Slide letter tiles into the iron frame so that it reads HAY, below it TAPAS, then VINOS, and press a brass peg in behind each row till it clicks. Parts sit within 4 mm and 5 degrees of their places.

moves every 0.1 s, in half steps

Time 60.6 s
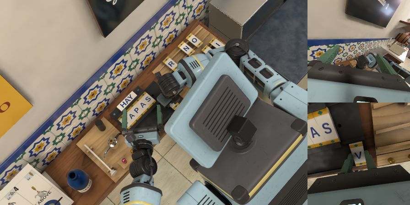C568 R462968431497600503570500571034e533923461 L444870388495511599599490506110e449854257

R495502496493500492500
R491502493498500497510
R485500486500500500508
R478500478
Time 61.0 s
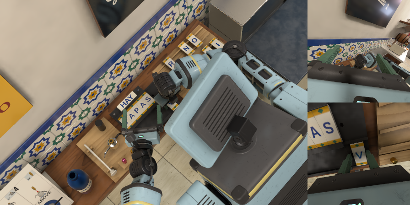C568 R460968429500600499570501571042e530923459 L444870388495511599599490506110e449854257

R471500471
R468500465
R469498467
R476498475
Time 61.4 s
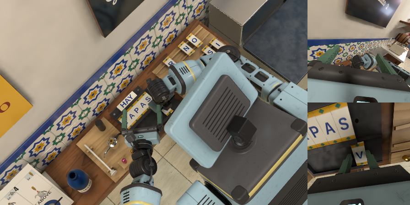C568 R454968422500600499570500571042e523923453 L444870388495511599599490506110e449854257

R487500486
R495500496500500500500
hold
hold
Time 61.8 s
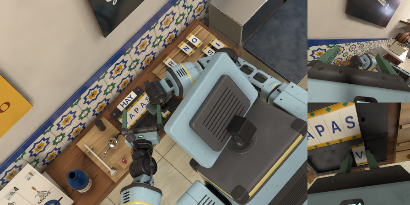C568 R452968420500600499570500571042e521922452 L444870388495511599599490506110e449854257

R501488502
R506474506
R522468526505500504500
R541472550511500510500
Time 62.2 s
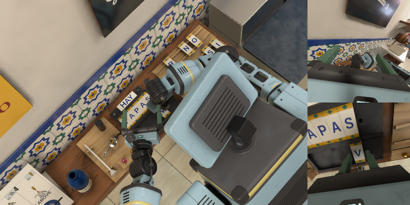C568 R454963423499600501570500571042e523920454 L444870388495511599599490506110e449854257

R556484567513500514500
R563494577513500514500
R565498580514500515500
R567498579514500515500
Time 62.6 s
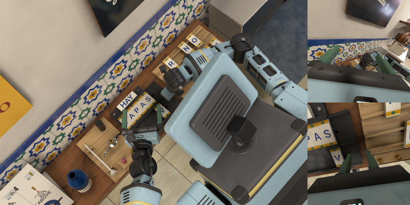C568 R467961438488599511570501571042e541920467 L444870388495511599599490506110e449854257

R566498577515500514500
R567498579515500514500
R564498578514500515500
R565496580514500515500
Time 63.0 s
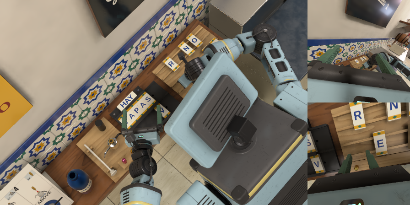C568 R482960455477595522570501571042e563920475 L444870388495511599599490506110e449854257

R567496579515500514500e612490518
R566496577515500514500
R564496578515500517500
R564496578515500517500
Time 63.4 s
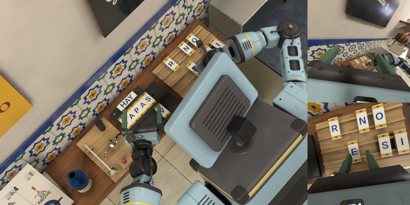C568 R496959472466588533570500571042e588918477 L444870388495511599599490506110e449854257

R566496577514500515500
R566496577514500515500
R562496575514500515500
R558496568513500514500
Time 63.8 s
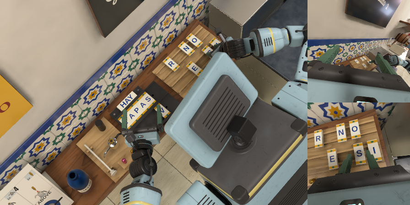C568 R511958488456580542570501572042e612916472 L444870388495511599599490506110e449854257

R543498549511500510500
R525498531506500506500
R511500515502500503500
R503500505
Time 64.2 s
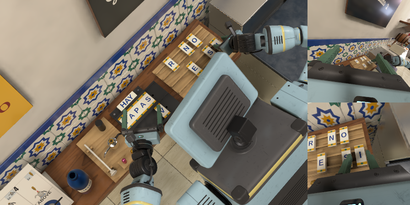C568 R518958496452575546570501572042e621914467 L444870388495511599599490506110e449854257

hold
R501500502
hold
R500500500
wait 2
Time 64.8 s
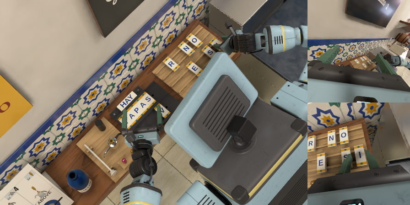C568 R518958496452575546570501572042e621914467 L444870388495511599599490506110e449854257

hold
R494508506502500499500
R490516511
R490524511e487504505
R492528507e493502504
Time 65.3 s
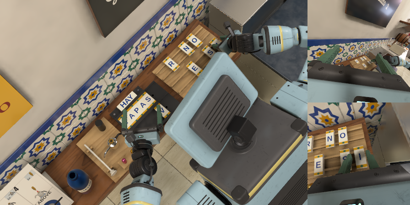C568 R516961498453575546570500572042e619915468 L444870388495511599599490506110e449854257

R496524505501500502500
R498518501
hold
hold
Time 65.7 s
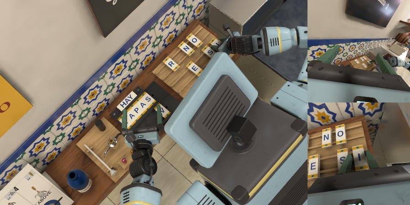C568 R516965498452574547570500572042e618915469 L444870388495511599599490506110e449854257

R500500500
R500500500500500500482
hold
hold
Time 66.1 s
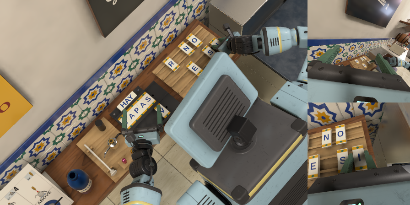C568 R516965498452574547570500572034e618915469 L444870388495511599599490506110e449854257

hold
R500494500
R500480500
R488470484
R470472457503500501500
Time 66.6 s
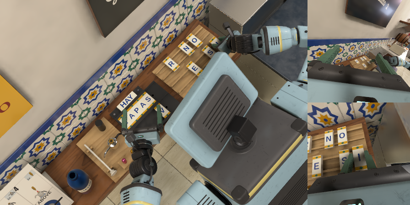C568 R515961497452574546570500572034e618915469 L444870388495511599599490506110e449854257

R453482432
R444492419501500502500
R442500416501500502500e421522523
R441500414501500502500
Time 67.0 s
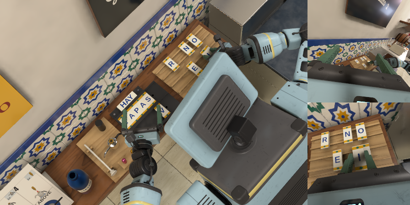C568 R503959481451573548570500572034e605919474 L444870388495511599599490506110e449854257

R441500414502500503500
R441500414
R440500413501500502500e387526501
R440500413503500501500e383524494
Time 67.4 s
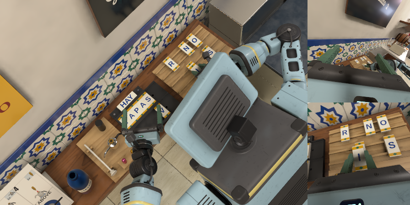C568 R490959462450572548570500572034e582926476 L444870388495511599599490506110e449854257

R441500414504500502500e384524484
R441502414e385524474
R442500416502500503500e388504471
R444500419e391472471
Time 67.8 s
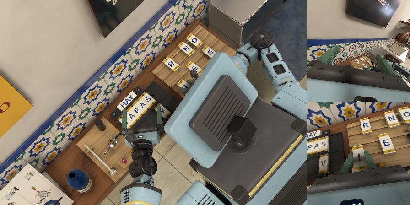C568 R476959444449570550570500571034e557929472 L444870388495511599599490506110e449854257

R454500434501500502500e409456475
R470500457e438458481
R484500477e466468490
R494500490500500500500e484476496
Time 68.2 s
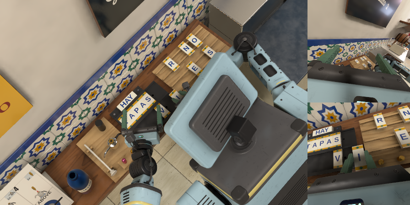C568 R469959434448569551570500571034e543921468 L444870388495511599599490506110e449854257

Re493480500
Re496480500
hold
hold
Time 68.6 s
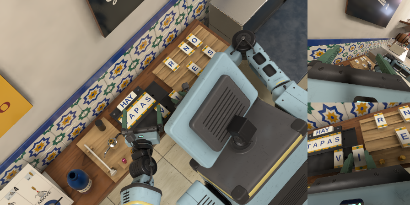C568 R469959433448569551570500571034e541917468 L444870388495511599599490506110e449854257

hold
R489504497
R475510496501500502500
R464516493
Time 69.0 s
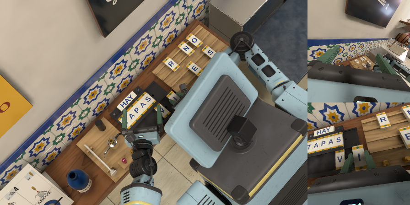C568 R465961433448569551570500571034e540918467 L444870388495511599599490506110e449854257

R460520491501500502500
R474520495501500502500
R490518499
R502510499
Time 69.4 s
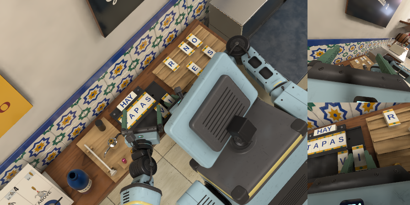C568 R460965432448568551570500571034e536921464 L444870388495511599599490506110e449854257

R503506498499500498500e501496502
R502504499493500492500e500492500
R497506499489500490500
R495504496493500492500
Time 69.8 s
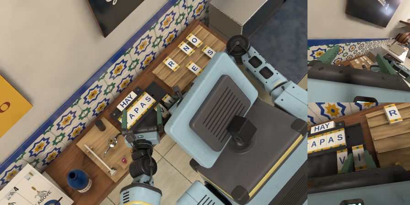C568 R460966432451573548570500571034e536920464 L444870388495511599599490506110e449854257

R490502492498500497510
R484500484500500500508
R478500478
R471500471
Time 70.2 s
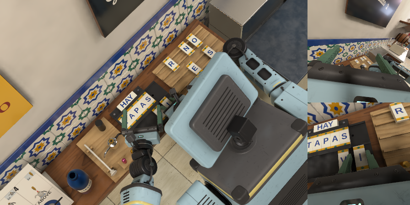C568 R456966428452573548570500571042e533921462 L444870388495511599599490506110e449854257

R468498465
R472498468
R476500475
R486500485
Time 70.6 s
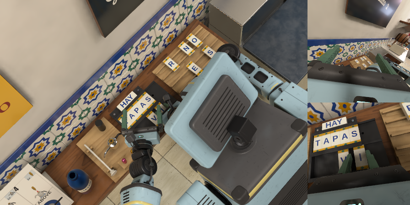C568 R451966422452573548571500571042e525921456 L444870388495511599599490506110e449854257

hold
R500500500
hold
R500498500
R500488500
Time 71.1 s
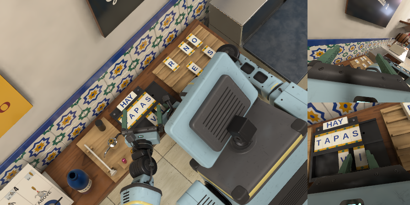C568 R450966422452573548570500571042e525921455 L444870388495511599599490506110e449854257

R504474507e502478508
R514470531
R525472559
R535482584
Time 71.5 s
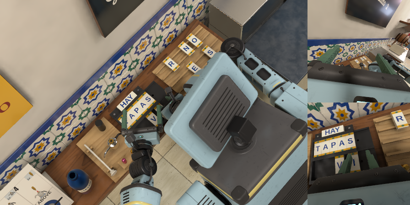C568 R454960430451573548570500571042e530917460 L444870388495511599599490506110e449854257

R538492593501500502500
R539498595
R539500595e586490545
R540500597e584486537
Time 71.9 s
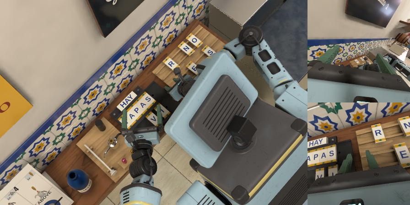C568 R463959451451573548570500571042e548916471 L444870388495511599599490506110e449854257

R539498595501502502500e586486533
R539498595
R539498595
R539500595503500501500
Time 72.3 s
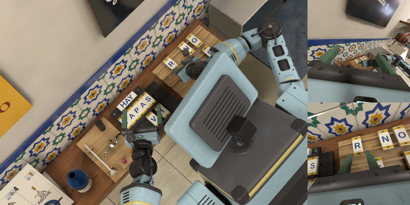C568 R473959472451572549571500570042e567914477 L444870388495511599599490506110e449854257

R539498595
R537498592501500502500e569488506
R533498585
R525498562
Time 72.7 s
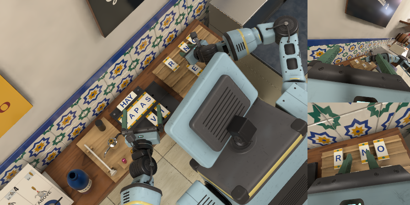C568 R481958491450571550571500570042e582912478 L444870388495511599599490506110e449854257

R516500539
R507500517
R503500505
hold
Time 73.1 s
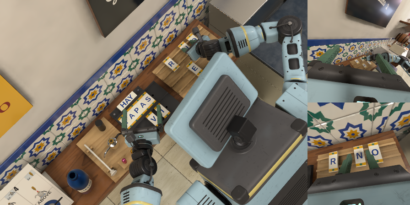C568 R482958494450571550571500571042e585912478 L444870388495511599599490506110e449854257

hold
hold
R493508504
R487516510503502501500
R487522510
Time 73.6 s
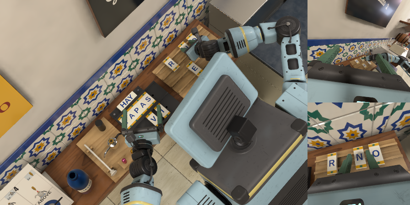C568 R481960495450570551571500570042e584913478 L444870388495511599599490506110e449854257

R491524505
R498522504
R500518500
R500510500
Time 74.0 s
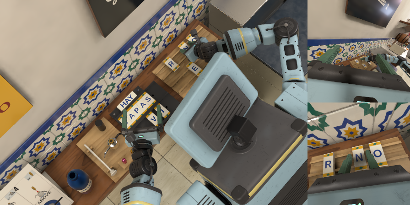C568 R480965496450570551572500570042e583915478 L444870388495511599599490506110e449854257

hold
hold
R500500500500500500483
hold
hold
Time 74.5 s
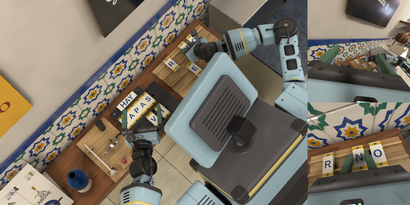C568 R480965496450570551572500570034e583916478 L444870388495511599599490506110e449854257

hold
R500498500
R500488500
R500474496
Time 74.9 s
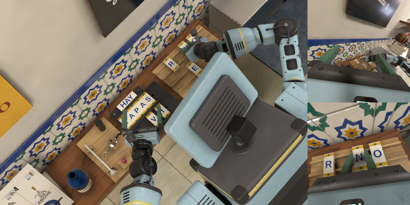C568 R480963496450570551572499570034e583915478 L444870388495511599599490506110e449854257

R494470471e494484501
R491474441501500502500e479486500
R487486418
R485496407504498502500
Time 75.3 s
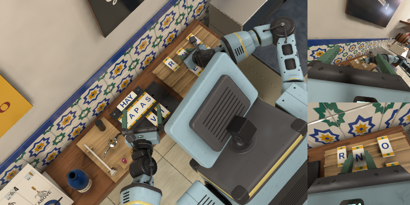C568 R478959482450569552571500570034e579913478 L444870388495511599599490506110e449854257

R483500403
R485502402502500503500e442510492
R484500401502500503500e434508490
R483500403e429510486
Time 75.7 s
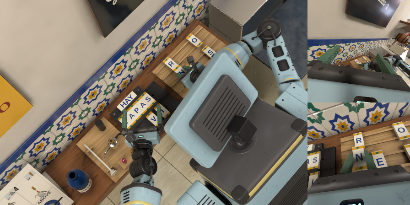C568 R474959461448567553571500571034e567916477 L444870388495511599599490506110e449854257

R483502403503500501500e424514482
R485500402504500502500e420516475
R485502407e419516469
R487500418501498502500e425498467
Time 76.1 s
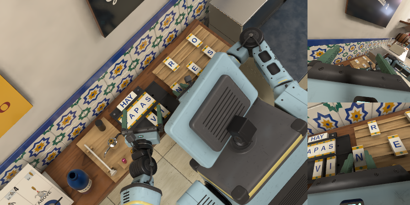C568 R470959440447565554571500571034e550919471 L444870388495511599599490506110e449854257

R491500441501498502500e443484473
R495500464e465484483
R497500483e481486491
R499500494500500500500e491484496
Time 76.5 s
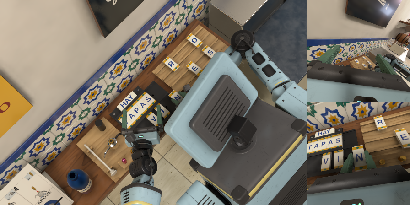C568 R468959433446565554570500571034e541916467 L444870388495511599599490506110e449854257

R500500500e495482499
Re495480499
hold
hold
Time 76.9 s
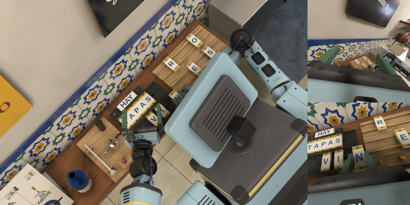C568 R468959433446565554570500571034e540912467 L444870388495511599599490506110e449854257

hold
R487504498
R475510496501500502500
R464518493502500503500
R459522494
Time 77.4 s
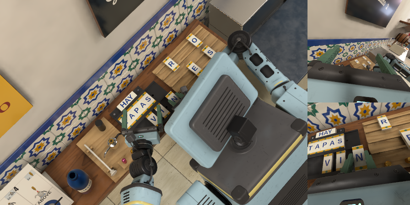C568 R464962433445564554570500571034e537914465 L444870388495511599599490506110e449854257

R471520494
R491516496
R502510499
R504504500499500498500
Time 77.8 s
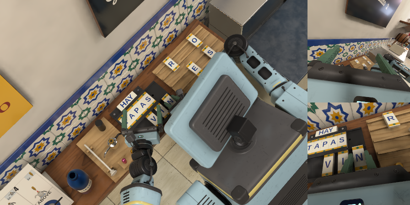C568 R460965432445563554570500571034e534916464 L444870388495511599599490506110e449854257

R502504499494500494500
R499506498491500489500
R494504497493500492500
R490502492496500498510
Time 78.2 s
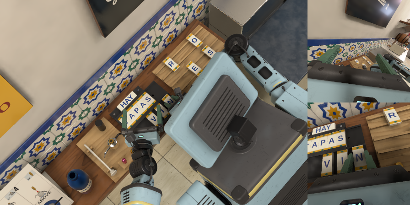C568 R460966432448569551570500571034e534916464 L444870388495511599599490506110e449854257

R484500484499500498508
R478500478e476498482
R473500470e466496474
R468500465
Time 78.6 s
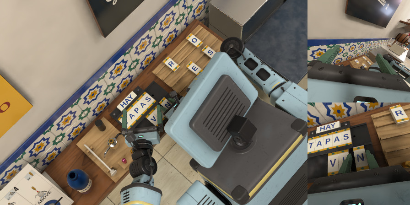C568 R455966427449569551570500571042e529916460 L444870388495511599599490506110e449854257

R469500467
R476498475
R487498486
R495500496
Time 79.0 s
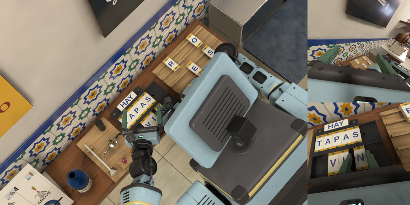C568 R450966422449569551570500571042e523917455 L444870388495511599599490506110e449854257

hold
hold
R501486502
R504472507
